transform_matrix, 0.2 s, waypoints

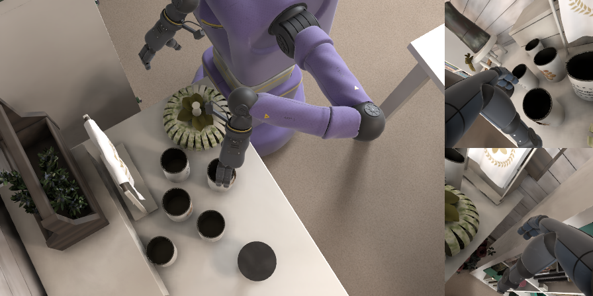R 400 79 142, 0 0 -100, 100 0 0, 83, tips 17 -11 104, 26 92 107, 7 92 107. L 407 445 166, 0 0 -100, -65 -76 0, 83, tips 17 17 101, 26 -99 103, 7 -99 103. Camera 589 703 1342, -16 -24 -96, -86 51 1
right matrix: 0.001 1.000 -0.002 0.400 1.000 -0.001 -0.002 0.079 -0.003 -0.002 -1.000 0.142; gripper: 0.083; thumb: 0.017 -0.011 0.104; index: 0.026 0.092 0.107; middle: 0.007 0.092 0.107
left matrix: 0.756 -0.655 0.002 0.407 -0.655 -0.756 0.002 0.445 0.001 -0.003 -1.000 0.166; gripper: 0.083; thumb: 0.017 0.017 0.101; index: 0.026 -0.099 0.103; middle: 0.007 -0.099 0.103

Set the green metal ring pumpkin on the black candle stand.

right matrix: 0.001 1.000 -0.001 0.398 1.000 -0.001 -0.001 0.084 -0.001 -0.001 -1.000 0.141
left matrix: 0.828 -0.561 0.001 0.414 -0.561 -0.828 0.001 0.444 0.001 -0.002 -1.000 0.163; thumb: 0.017 0.018 0.101; index: 0.026 -0.100 0.103; middle: 0.007 -0.100 0.103
